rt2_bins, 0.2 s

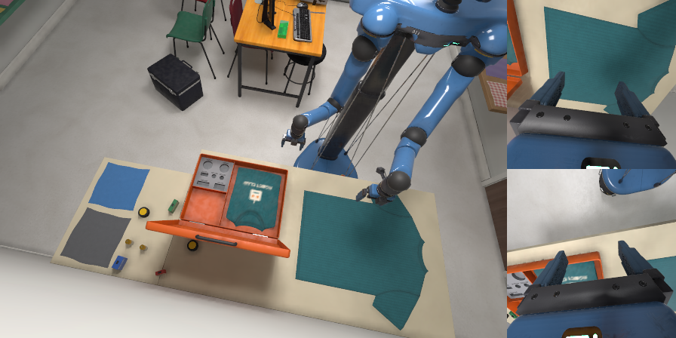R 323 -415 180, 0 0 -100, 0 100 0, 94. L 636 -56 350, 0 0 -100, 0 100 0, 94. Base. Camera 1086 -559 1377, -43 -3 -90, -18 98 5

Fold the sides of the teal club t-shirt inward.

0 130 130 127 128 128 132 0 127 130 123 128 128 124 0 128 128 128
